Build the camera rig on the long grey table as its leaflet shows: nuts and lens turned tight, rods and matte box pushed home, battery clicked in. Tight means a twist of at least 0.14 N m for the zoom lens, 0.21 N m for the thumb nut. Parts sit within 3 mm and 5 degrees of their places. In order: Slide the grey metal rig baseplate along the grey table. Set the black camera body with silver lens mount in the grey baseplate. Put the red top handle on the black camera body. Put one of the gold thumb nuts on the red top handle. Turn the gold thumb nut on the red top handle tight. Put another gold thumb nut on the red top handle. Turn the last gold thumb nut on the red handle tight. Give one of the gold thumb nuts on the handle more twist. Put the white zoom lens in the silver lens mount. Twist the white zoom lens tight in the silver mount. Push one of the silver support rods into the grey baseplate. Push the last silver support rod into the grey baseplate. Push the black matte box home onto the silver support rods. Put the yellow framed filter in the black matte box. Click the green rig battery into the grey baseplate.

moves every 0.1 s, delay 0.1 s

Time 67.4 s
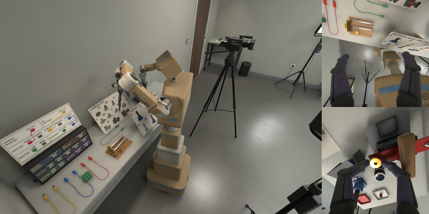C538 R456759649500600500450501587026t500479645i500522646e505670641 L433681497500600500530500595126t500575646i500426647e461612449

Rt500501500
R501498498
R500497498
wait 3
R501497498500475500500
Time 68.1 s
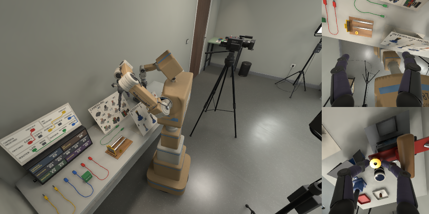C538 R456759648500600500450501587026t500479645i500522646e505670640 L433681497500600500530500595126t500575646i500426647e461612449

R501495498500450500500e495490496
R502494498500438500500e495487498
R502495499500437500500e496489497
R502497499500438500500e496492497
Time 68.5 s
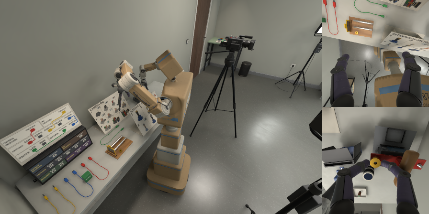C538 R456758648501600500407501537026t500479645i500522646e505666640 L433681497500600500530500595126t500575646i500426647e461612449

R501497499500437500500i500501500
R501497498500437500500t500499500
R501498498500436500500t500498501i500502501e496499497
R501498498499436500500
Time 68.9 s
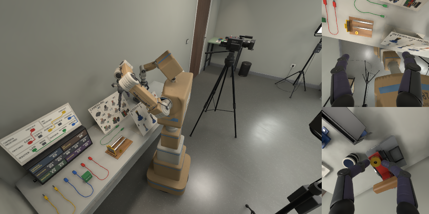C538 R456757648500600500413500451027t500478645i500522646e504663639 L433681497500600500530500595126t500575646i500426647e461612449

R502499499500437500500e497502497
R501498499500436500500t500499500e497503499
R502498499500437500500
R501498498500437500500t500499500e497503499
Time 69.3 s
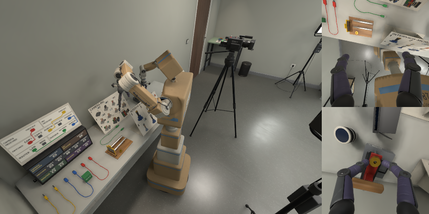C538 R456757649501600500483500401030t500477646i500524647e504663639 L433681497500600500530500595126t500575646i500426647e461612449

R501498498500436500500
R502499499500437500500e497502498
R501498498500436500500e497503499
R502498499500436500500
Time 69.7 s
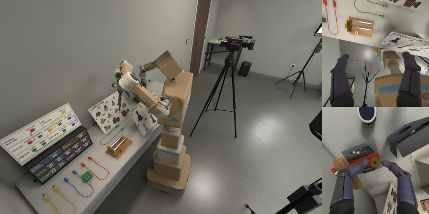C538 R456757648501600500567500426031t500476646i500524647e504663640 L433681497500600500530500595126t500575646i500426647e461612449

R501498498500438500500e496501496
R501498498500438500500
R501499499500437500500e497503499
R501499499500436501500
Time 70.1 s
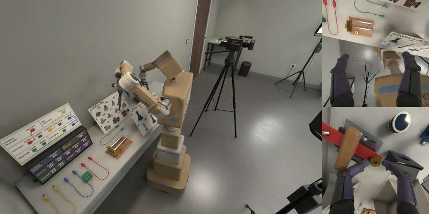C538 R456757648501600500600499506031t500476646i500524647e504663639 L433681497500600500530500595126t500575646i500426647e461612449

R502501499500437500500e497503499
R502501498500437500500e497505497
R502502498500441500500t500505500i500494500
R502501499500462500500
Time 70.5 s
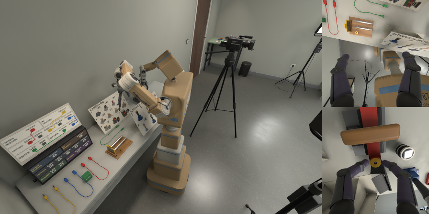C538 R456758648500600500558500581031t500476646i500524647e504663639 L433681497500600500530500595126t500575646i500426647e461612449

R501499499500484500500t500505500i500494500
Rt500505498i500491497
Rt500518492i500472487
Rt500530484i500457473
